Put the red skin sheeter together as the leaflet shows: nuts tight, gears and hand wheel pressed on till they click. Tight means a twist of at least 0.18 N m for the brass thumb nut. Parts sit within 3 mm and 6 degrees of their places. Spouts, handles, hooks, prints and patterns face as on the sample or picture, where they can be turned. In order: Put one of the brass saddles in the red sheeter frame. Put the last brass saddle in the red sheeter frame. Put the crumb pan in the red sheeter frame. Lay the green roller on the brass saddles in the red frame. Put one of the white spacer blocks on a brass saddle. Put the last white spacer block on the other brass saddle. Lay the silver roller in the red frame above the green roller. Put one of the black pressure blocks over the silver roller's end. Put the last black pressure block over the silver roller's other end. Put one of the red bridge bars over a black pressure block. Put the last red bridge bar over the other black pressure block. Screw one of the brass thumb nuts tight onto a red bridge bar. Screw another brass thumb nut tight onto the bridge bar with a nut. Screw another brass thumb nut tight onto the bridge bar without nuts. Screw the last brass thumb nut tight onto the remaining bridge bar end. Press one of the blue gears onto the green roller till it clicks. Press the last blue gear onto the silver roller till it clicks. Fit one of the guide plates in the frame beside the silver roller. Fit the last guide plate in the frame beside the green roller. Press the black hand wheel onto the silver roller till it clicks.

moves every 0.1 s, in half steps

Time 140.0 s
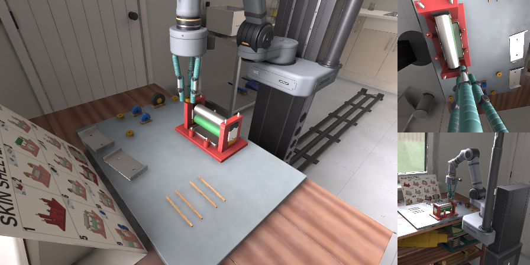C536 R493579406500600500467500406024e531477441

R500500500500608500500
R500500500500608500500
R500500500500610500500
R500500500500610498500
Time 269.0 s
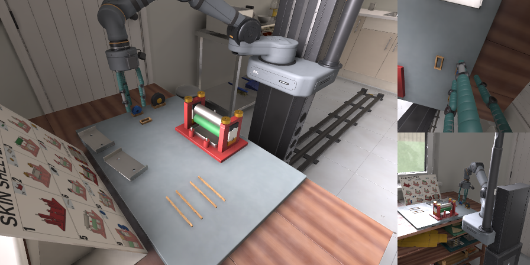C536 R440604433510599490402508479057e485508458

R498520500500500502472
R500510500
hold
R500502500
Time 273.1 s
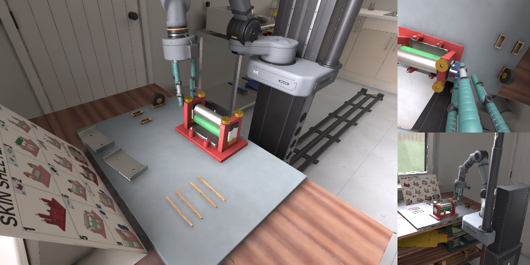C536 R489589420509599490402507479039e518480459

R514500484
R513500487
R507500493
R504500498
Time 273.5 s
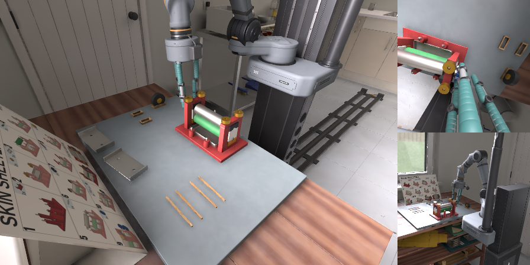C536 R491589418509599490402507479039e520480457

R502500498
R504500496
R507500491
hold
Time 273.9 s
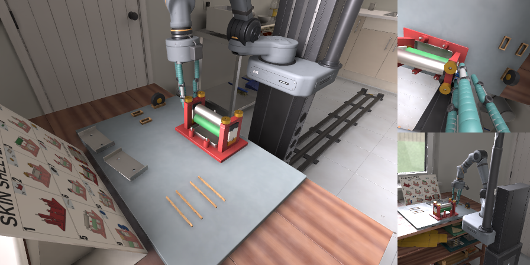C536 R491589418509599490403506479039e520480457

R507500493
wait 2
R505500493
R504500496
R498500500
R494500505
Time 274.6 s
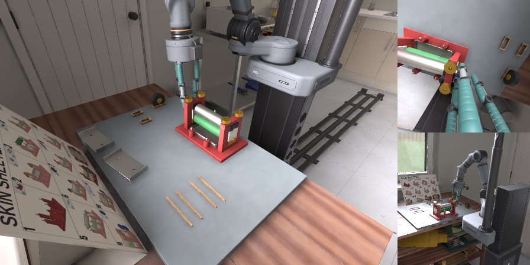C536 R491589418509599490403507479039e520480457

R493500507
R493500507
hold
hold
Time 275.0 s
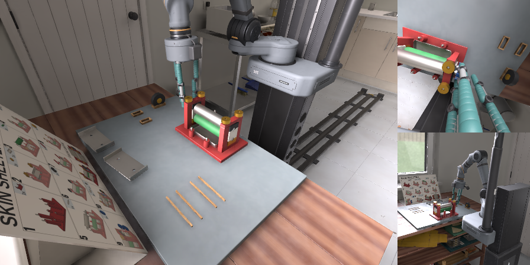C536 R491589418509599490403507479039e519480457

R500500500
R504500498
R504500496
R504500496500500500510
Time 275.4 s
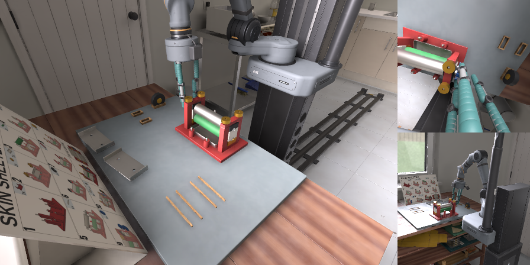C536 R491589418509599490402507479039e520480457

R502500498500500500509
hold
hold
hold
hold
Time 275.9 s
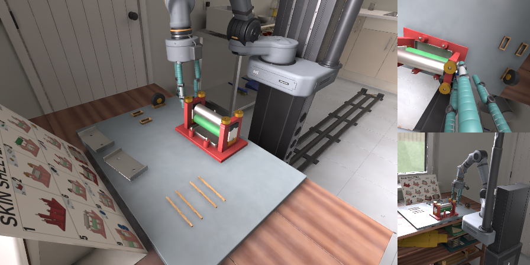C536 R491589418509599490402507479049e520480457

R495492507
R489480511
R491458509
R498440502
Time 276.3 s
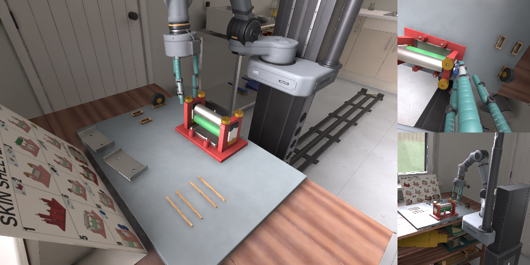C536 R490584419509599490402507479049e521479459

R500438496500498500500
R494450487500494502477
R484472466500482504500
R475490442499470506500
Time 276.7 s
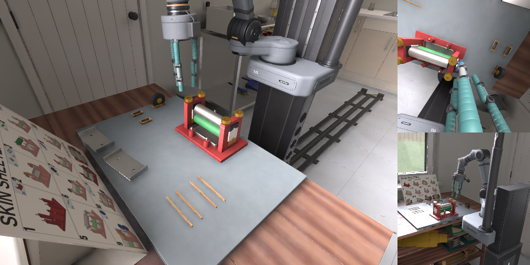C536 R488573416508599490404505473042e523478460

R467502421497460508500
R461506408497452512500
R459514404498450514500
R457524404498450514500
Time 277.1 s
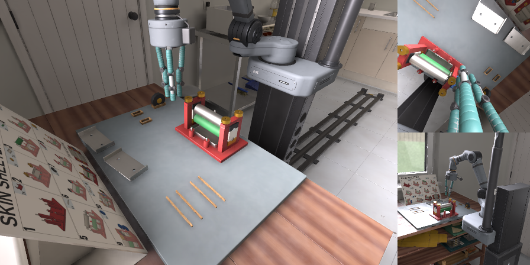C536 R480574397504599491418498442026e517484445

R459538408497452512500
R460548412497454512500
R460554412498454514500
R462556412498454514500
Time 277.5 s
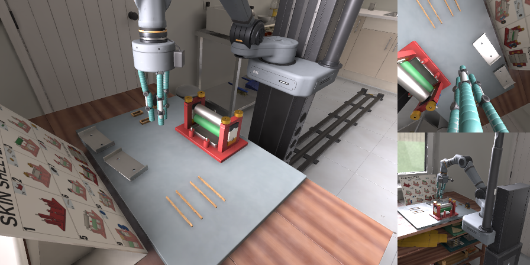C536 R472584378499600491444492417026e510496428

R462556414500454514500
R460556416500456514500
R463552420499460512500
R468544429499464510500
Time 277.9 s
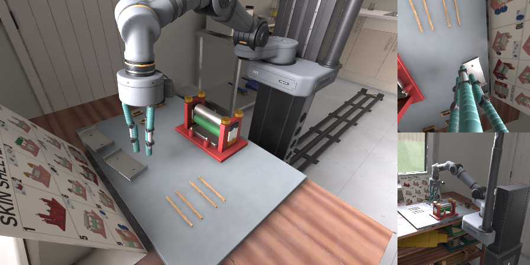C536 R464596360495599490475489404026e506514412

R479528454499476508500
R487514477499488506500
R493504493
R498500496
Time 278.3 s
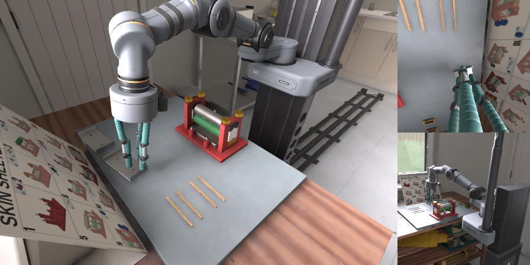C536 R461600354492599489487488402026e505522406

R500500496500500500500
hold
hold
hold
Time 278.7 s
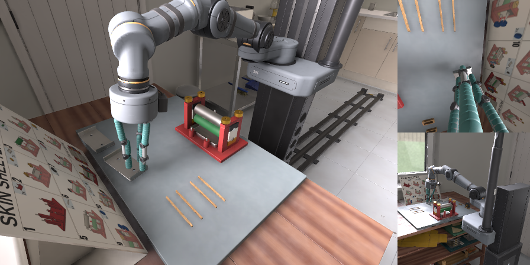C536 R461600353492599489487488401026e506523406

hold
hold
R498500500
hold
hold
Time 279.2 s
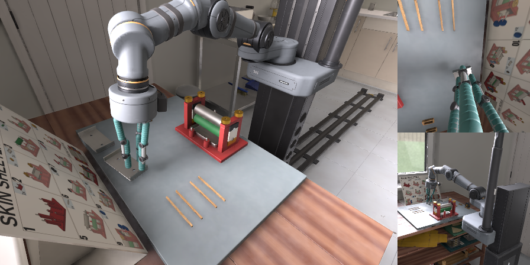C536 R461600354492599489487488402026e505523406

hold
R502506500
R502512500
R500522500
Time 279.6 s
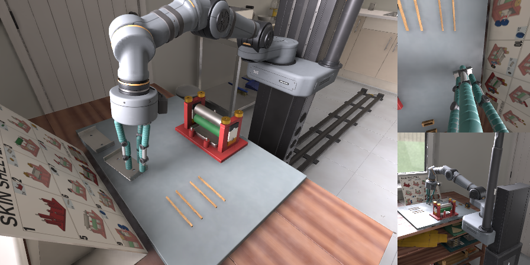C536 R461602354492599489487488402026e505523406

R500532500
R500528500
R500516500500500502474
R500506500
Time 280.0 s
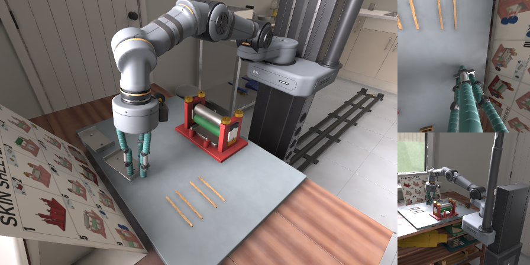C536 R461607354491599490487489401023e505525406

R500504500
R500502500
hold
hold
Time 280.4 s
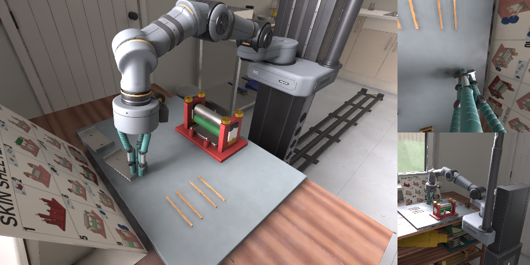C536 R461607354491599490487489402008e505525406

hold
hold
hold
R500494500
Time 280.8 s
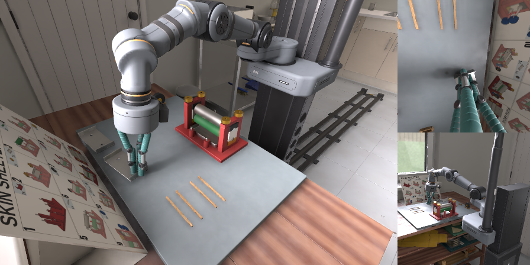C536 R461607354492599490487489402007e505525406

R502484502
R515464508
R528444517500502500500
R550432531500504500500
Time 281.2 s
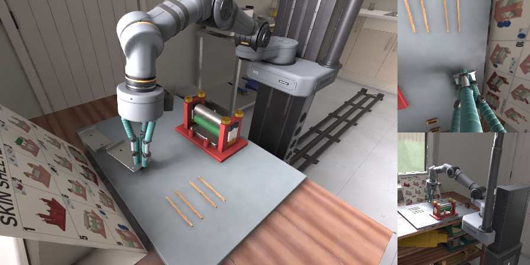C536 R465598356491599489486488402007e507517408

R567430541502504500500
R574432546502504500500
R576434546502506498500e545428557
R578436546
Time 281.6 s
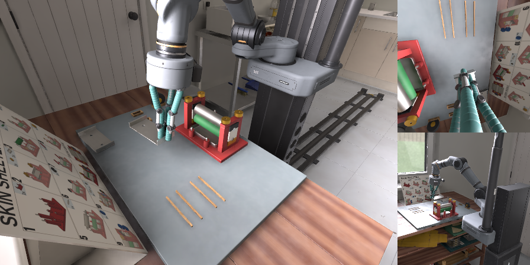C536 R481583365490599489483487402007e517497421

R578438548502504498500
R582448549502506498500
R586460551502506498500
R588478552504506498500
